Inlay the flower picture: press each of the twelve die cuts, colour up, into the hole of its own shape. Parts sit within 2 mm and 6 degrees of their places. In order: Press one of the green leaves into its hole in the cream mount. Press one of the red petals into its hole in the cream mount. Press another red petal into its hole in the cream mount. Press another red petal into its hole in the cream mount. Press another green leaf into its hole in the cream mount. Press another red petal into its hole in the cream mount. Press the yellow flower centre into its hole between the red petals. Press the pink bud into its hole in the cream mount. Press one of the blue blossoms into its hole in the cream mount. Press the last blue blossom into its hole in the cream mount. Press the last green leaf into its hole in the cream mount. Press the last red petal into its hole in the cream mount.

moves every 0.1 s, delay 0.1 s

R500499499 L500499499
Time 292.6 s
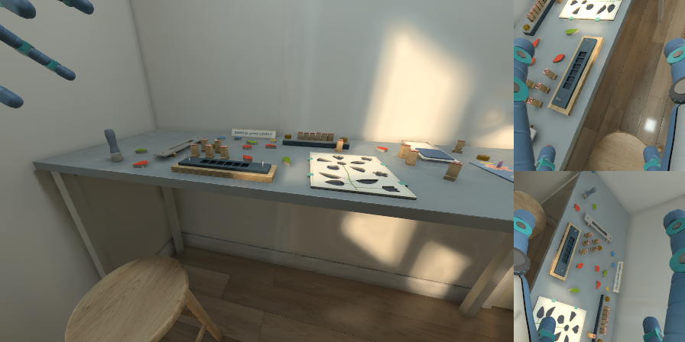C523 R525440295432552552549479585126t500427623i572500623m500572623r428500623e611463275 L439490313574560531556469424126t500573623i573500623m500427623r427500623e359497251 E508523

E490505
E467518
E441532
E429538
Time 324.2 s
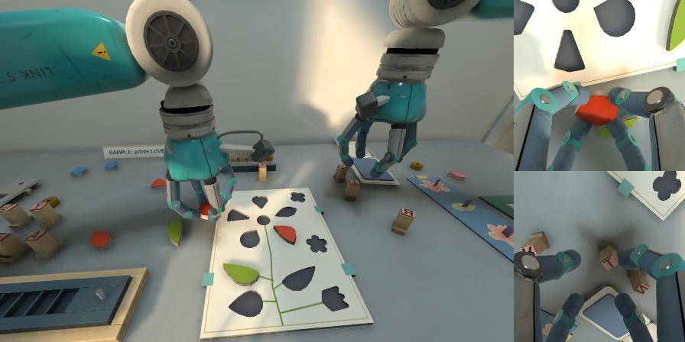C533 R549542317500600500507500600046t500470623i530500623m500529623r470500623e617484293 L486554299500600500546500411025t500520623i521500623m500481623r482500623e420504275 E490533

L531507487500527499500m502517492
L519509492500519500500m502517492
L509506496500510500500m502517492
Lm502517492
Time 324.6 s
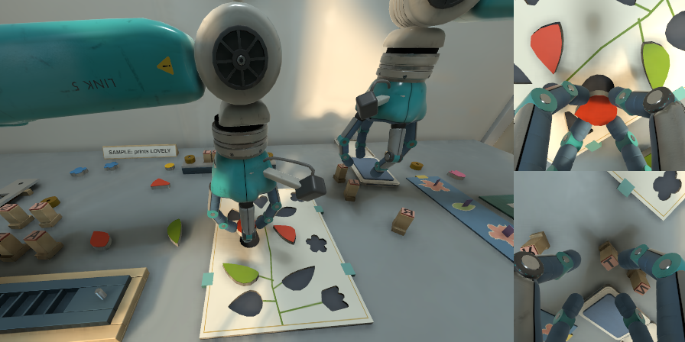C533 R549541317500600500507500600046t500470623i530500623m500529623r470500623e617484293 L498557295499600500511500401025t500520623i521500623m500481623r482500623e429504276 E490533

Lm502517492
Lm502517492
Lm502517492
Lm502517492
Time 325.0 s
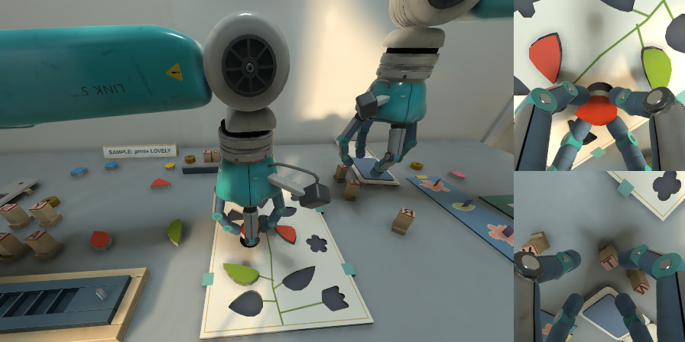C533 R549541317500600500507500600046t500470623i530500623m500529623r470500623e617484293 L498557295500600499511499401025t500520623i520500623m500481623r482500623e428504276 E490533

Li483500492m502517492
Lm502517492
Lm502517492
Lm502517492
Lm502517492
Lm502517492
L500500499501501500500m502517492
L500503499m503517492
R500499499 L500506499500501500500m503517492
L500507499m503517492
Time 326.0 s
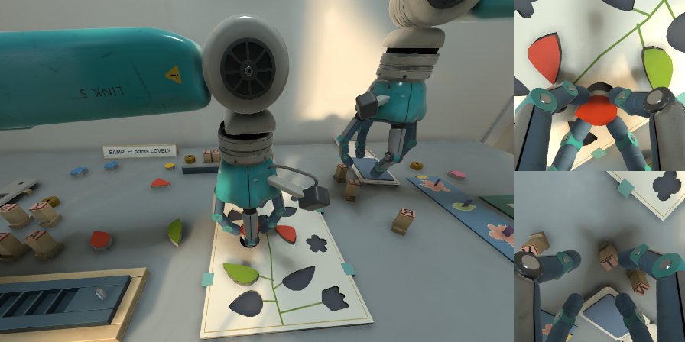C533 R549541317500600500507500600046t500470623i530500623m500529623r470500623e617484293 L498559295500600500510500400025t500520623i520500623m500481623r482500623e428504276 E490533

L500505499m503517493r513500494
L500503499m503517493
L500502499m503517492
Lm503517492
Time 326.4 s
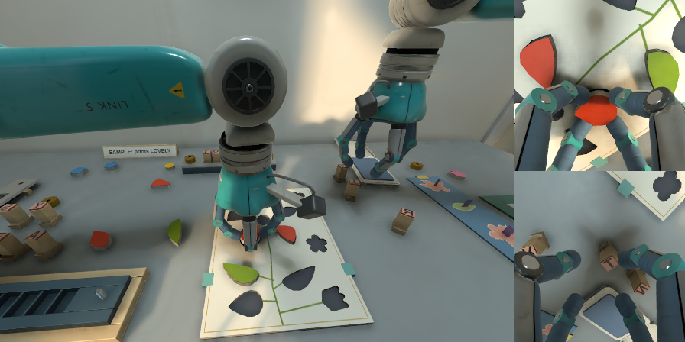C533 R549542317500600500507500600046t500470623i530500623m500529623r470500623e617484293 L498561295500600500509500400025t500520623i520500623m500481624r482500623e428505275 E490533

Lm503517492
Lm503516492
Lm503516492
Lt500494498i491500496m501509496r507500497
L500498499t500501500i499500500m500500501r501500500
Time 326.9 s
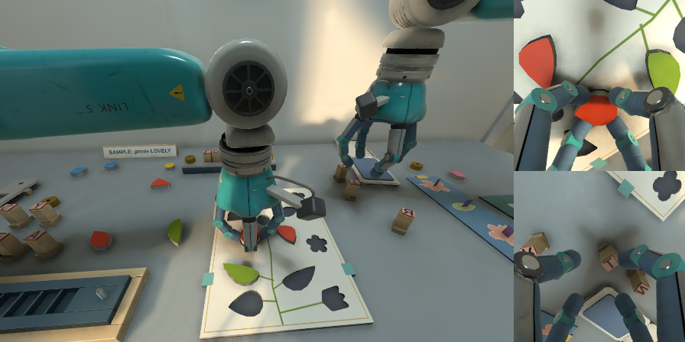C533 R549542317500600500507500600046t500470623i530500623m500529623r470500623e617484293 L498561295500600500509500400025t500520623i520500623m500481623r482500623e428505275 E490533

Lt500502500i501500500m500499500r499500500
Lt500503500i503500500m500498500r498500500
Lt500503500i503500500m500496500r496500500
L500498499i503500500
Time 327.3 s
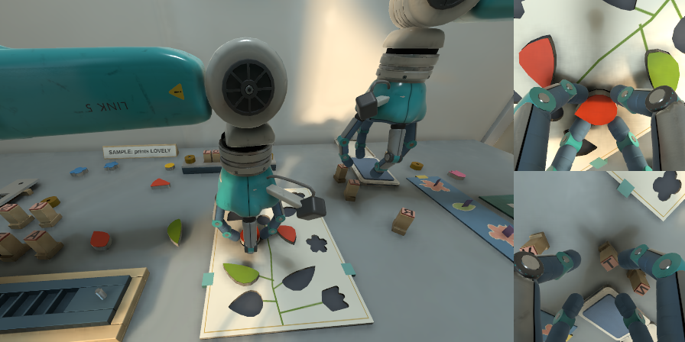C533 R549542317500600500507500600046t500470623i530500623m500529623r470500623e617484293 L498561295500600500509500400030t500523623i523500624m500479624r479500623e428505275 E490533

L500494499i501500500m500496500r497500500
L500488500
L500488500
L500493499m500500499r499500500
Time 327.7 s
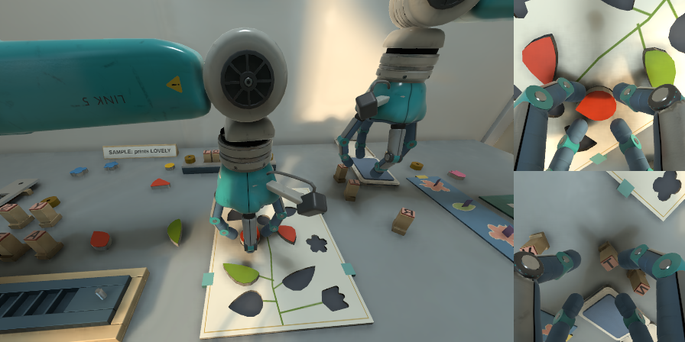C533 R549542317500600500507500600046t500470623i530500623m500529623r470500623e617484293 L498558295500600500509500400036t500525624i525500624m500475624r476500623e428503276 E490533

hold
hold
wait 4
L500499498
hold
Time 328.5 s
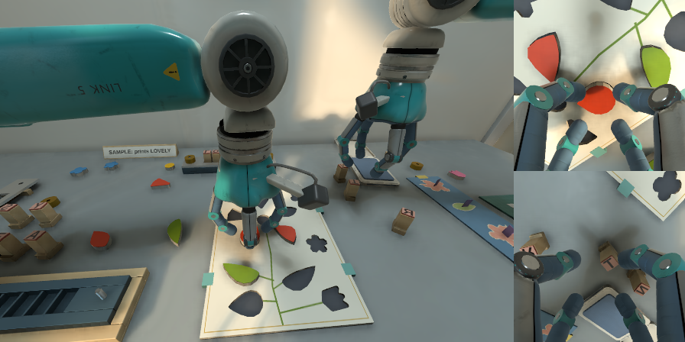C533 R549542317500600500507500600046t500470623i530500623m500529623r470500623e617484293 L498557295500600500509500400036t500525624i525500624m500475623r476500623e428503276 E490533

L500499499
hold
Lt500495499i495500499m500504500r505500499
L502498500t500487499i487500499m500511500r513500499
L503498501t500487500i487500500m500511500r512500500
Lt500492500i489500500m500512500r511500500
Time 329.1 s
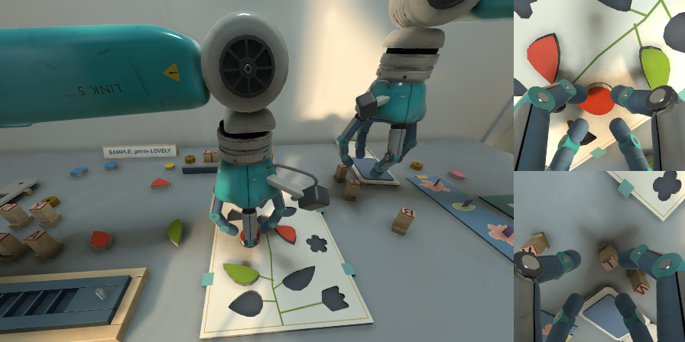C533 R549542317500600500507500600046t500470623i530500623m500529623r470500623e617484293 L498557295500600500509500400027t500519623i520500623m500479623r480500623e428503276 E490533

Lt500497499i494500498m500506498r506500498
Lt500498500i497500500m500503500r503500500
Lt500497499i496500498m500503498r503500498
L500501499t500494497i491500496m500508496r508500496
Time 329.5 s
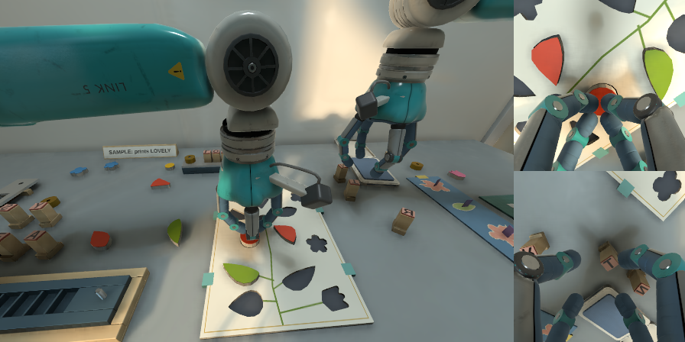C533 R549542317500600500507500600046t500470623i530500623m500529623r470500623e617484293 L499557295500600500509500400009t500511623i510500623m500489622r490500622e429503276 E490533

L500504499t500499499i498500499m500501499r501500499
L500507499t500497499i495500498m500505498r505500498
L500509499t500499500i498500499m500502500r502500500
L500508499e501508496
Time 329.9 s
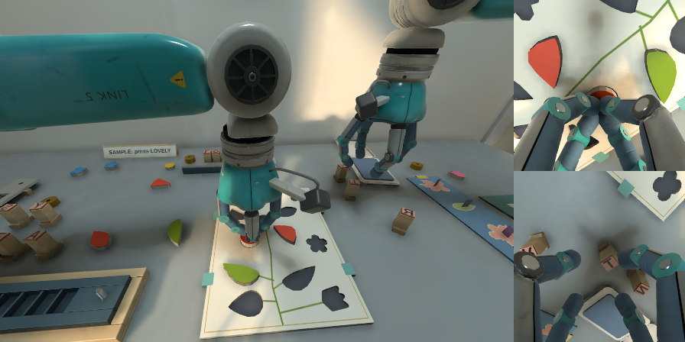C533 R549542317500600500507500600046t500470623i530500623m500529623r470500623e617484293 L499559295500600500509500400004t500509622i507500622m500491621r492500621e429504276 E490533

L500508500t500496498i493500497m500507497r507500497
Lt500492496i488500493m500512493r512500493
hold
hold
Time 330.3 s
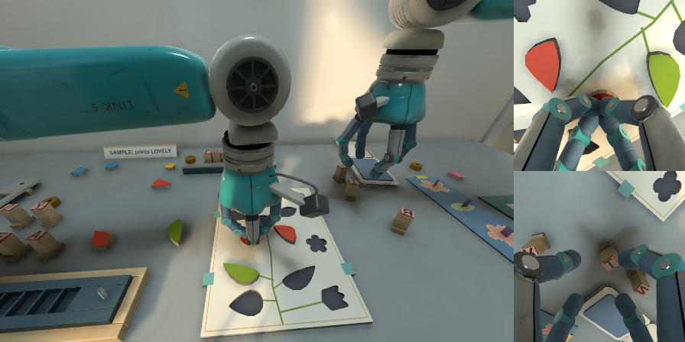C533 R549542317500600500507500600046t500470623i530500623m500529623r470500623e617484293 L499561295500600500509500400001t500507621i506500621m500493621r494500621e429505275 E490533

L499507500
L499505500t500494497i490500494m500510494r510500494
L498496500t500501499i497500497m500503497r502500497
L495485502t500513502i512500501m500489501r488500501
L484480511500497500500t500521502i522500502m500479502r478500502
L472483518500494500500t500519502i522500503m500480503r479500503
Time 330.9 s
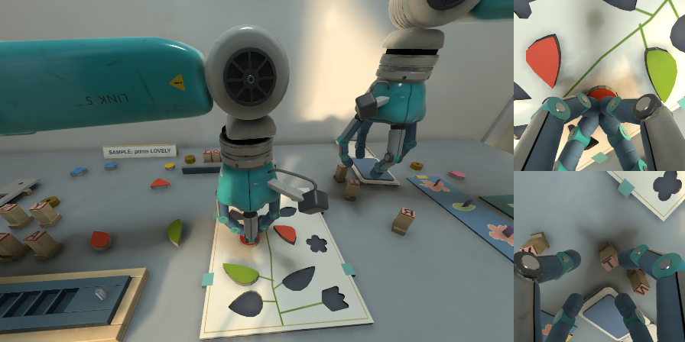C533 R549542317500600500507500600046t500470623i530500623m500529623r470500623e617484293 L497557296500600500510500400013t500514622i511500621m500488621r489500621e426503276 E490533

L465490523500490500500
L463495525500488500500
L463497525501487500500i503500500m500497500r497500500
R501499499 L463498524501488500500e478499495
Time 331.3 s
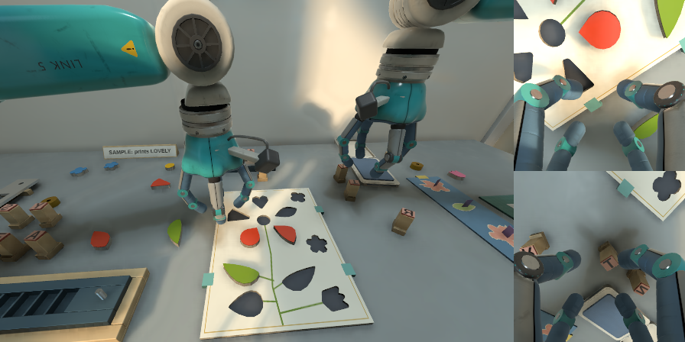C533 R549542317500600500507500600046t500470623i530500623m500529623r470500623e617484293 L482554307500600500525500403044t500529623i529500624m500471623r472500623e415500275 E490533

L463498524500488500500e480500494
L463499524500487500500
L463499524500487500500
L463499524500488500500
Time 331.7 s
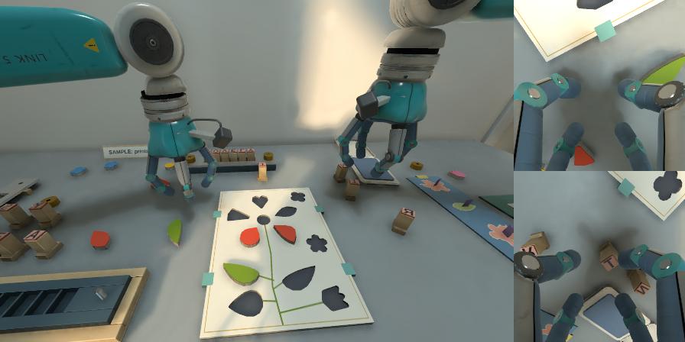C533 R549542317500600500507500600046t500470623i530500623m500529623r470500623e617484293 L466554317500600500543500410046t500530623i530500623m500470623r471500623e407499273 E490533

L463500525500488500500
L465501524501488500500
L472503518501490500500
L481505512500493500500
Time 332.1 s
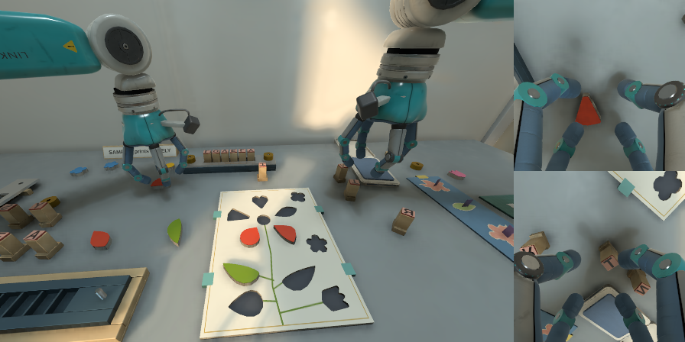C533 R549542317500600500507500600046t500470623i530500623m500529623r470500623e617484293 L450554328500600500559500419046t500530623i530500623m500470623r471500623e403497272 E490533

L490504505500496500500
L497500501
hold
L501498499
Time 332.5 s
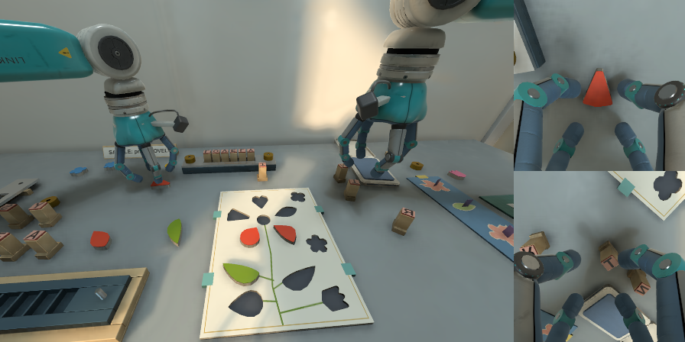C533 R549542317500600500507500600046t500470623i530500623m500529623r470500623e617484293 L446556330501600500563500422046t500530623i530500623m500470623r471500623e403497272 E490533

hold
hold
L500507499t500495500i494500500m500505500r505500500
L499514500
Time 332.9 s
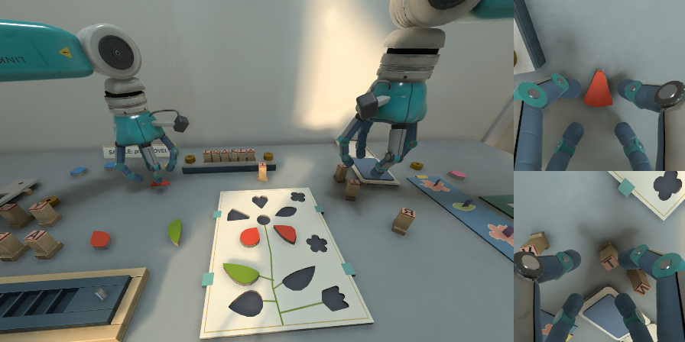C533 R549542317500600500507500600046t500470623i530500623m500529623r470500623e617484293 L446557330500600500563500422044t500529623i529500623m500471623r471500623e403498272 E490533

L499515500500500501500t500495500i494500500m500505500r505500500
L499512499t500495500i494500500m500505500r505500500
L500507499t500495500i494500500m500505500r505500500
L500501499t500495500i494500500m500505500r505500500
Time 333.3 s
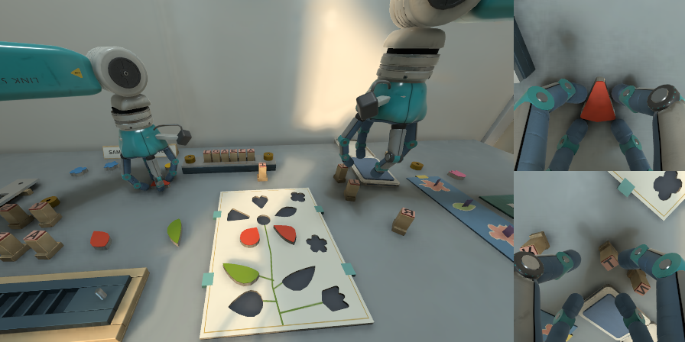C533 R549542317500600500507500600046t500470623i530500623m500529623r470500623e617484293 L446563330500600500563500422031t500522623i521500623m500477623r477500623e405500271 E490533

Lt500495500i494500500m500505500r505500500
Lt500494500i499500500m500506500r503500500
Lt500498499i496500499m500502499r503500499
Lt500495497i490500496m500508496r508500496
Lt500491495i484500492m500513493r514500493
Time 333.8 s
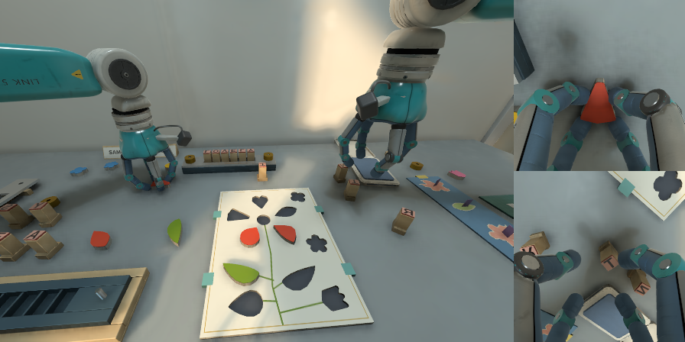C533 R549542317500600500507500600046t500470623i530500623m500529623r470500623e617484293 L446563330500600500563500422025t500519624i520500624m500480624r480500624e405500271 E490533

Lt500489494i482500491m500515493r515500493
Lt500488494m500512494r511500495
Li484500492m500509496r509500496
L501497499m501507497
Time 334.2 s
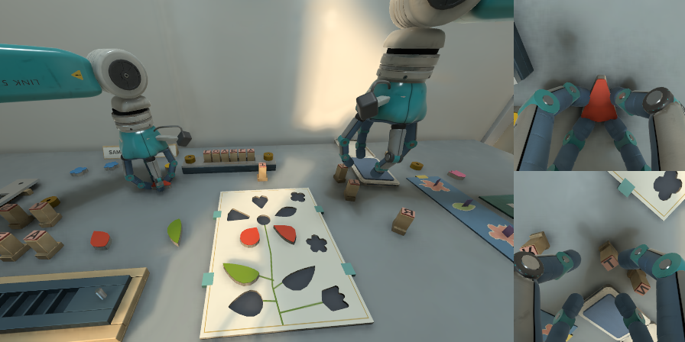C533 R549542317500600500507500600046t500470623i530500623m500529623r470500623e617484293 L446563330500600500563500422021t500520623i519500623m500485621r484500621e405500271 E490533

L505485497
L513474493i483501492m501507497r508501497
L531476483500501500500i483502492m501507497r508502497
L548485474500502500500i483502492m502507497r508502497e514504504
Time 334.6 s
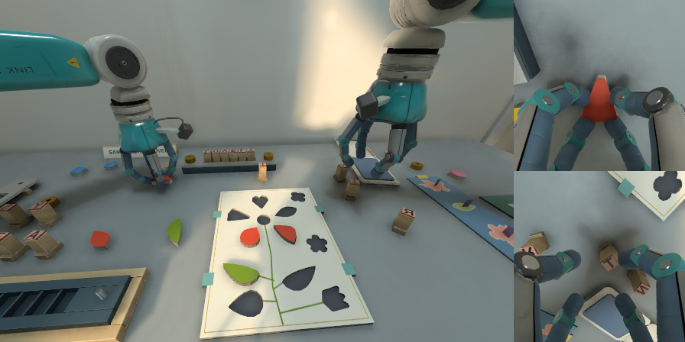C533 R549542317500600500507500600046t500470623i530500623m500529623r470500623e617484293 L448557329500600500563500422021t500520623i519500623m500485621r484500622e404498272 E490533

L556492471500502500500i483502491m502507496r508502496e523509505
L557497470500502500500i483502491m502507496r508502496
L556500470500503500500i483503491m502507497r508503496
L554503471i483503491m502506498r507503497
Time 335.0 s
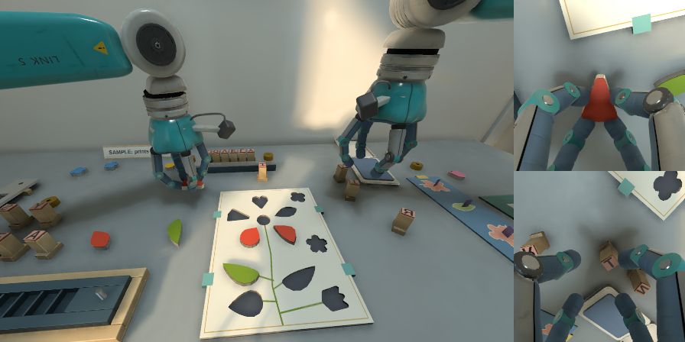C533 R549542317500600500507500600046t500470623i530500623m500529623r470500623e617484293 L474554316499600500560501420021t500520623i519500623m500485621r485500621e416501275 E490533

L542507478500502500500i483503491m503506498r506503497
L527511485i483503492m503506498r506503498
L513507492i483503492m503506498r506504498
L504502497t500489495i485504493m503504499r503504499
